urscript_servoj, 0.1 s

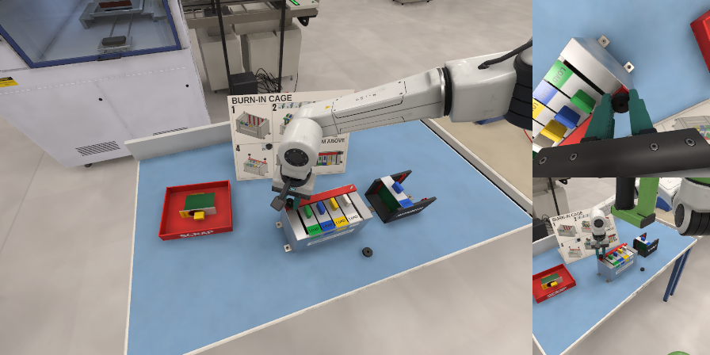R joints 42 91 -119 97 -93 61 -90, 766 26 139, 0 0 -100, 57 83 0, 24. Torso joints 618. Base. Camera 512 173 649, 56 -17 -81, -29 -96 0
servoj([0.7360, 1.5854, -2.0826, 1.6949, -1.6219, 1.0652, -1.5731])
rq_move(189)
set_torso([0.618])
set_base([0.000, 0.000, 0.0000])

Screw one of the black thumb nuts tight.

servoj([0.7414, 1.5788, -2.0736, 1.6943, -1.6254, 1.0737, -1.0537])
rq_move(205)
set_base([0.000, 0.000, -0.0001])
